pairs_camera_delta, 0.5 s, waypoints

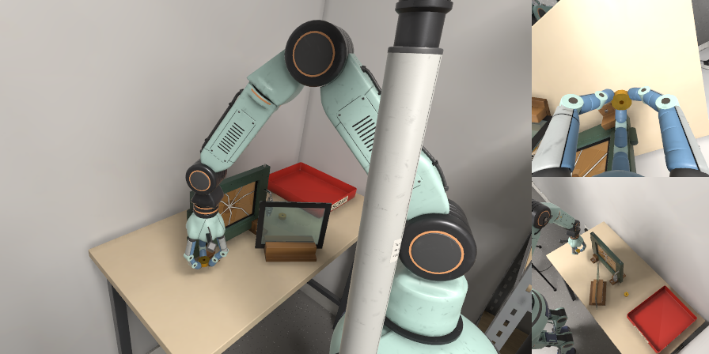R -158 214 847, -11 88 46, -97 -19 15, 23, tips 0 -19 145, 18 10 147, -16 10 146. Base. Camera 1450, 11 -88 -46

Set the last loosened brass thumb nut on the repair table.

position x=-7 y=+62 z=+32 rotation rx=-3.1 ry=+25.7 rz=+13.6 grip=-14 thumb thumb_x=+0 thumb_y=+8 thumb_z=-3 index index_x=-17 index_y=-7 index_z=-9 middle middle_x=+13 middle_y=-5 middle_z=-7 | base forward=+0 left=+0 turn_left=+0.0
